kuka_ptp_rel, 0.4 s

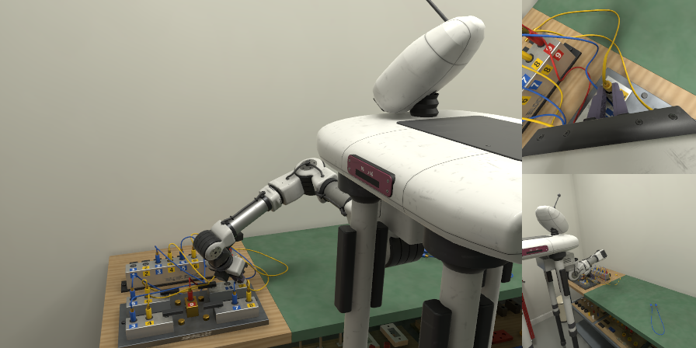R joints -5 101 -112 106 78 -102 155, 626 289 72, 46 -45 -77, -71 -71 0, 13. Torso joints 667. Base. Camera -578 532 774, 92 -25 -29, -27 -96 -2

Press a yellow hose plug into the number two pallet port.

PTP_REL {A1 -0.16, A2 0.17, A3 0.37, A4 0.05, A5 0.33, A6 -0.35, A7 0.06}
GRIP(25.6)
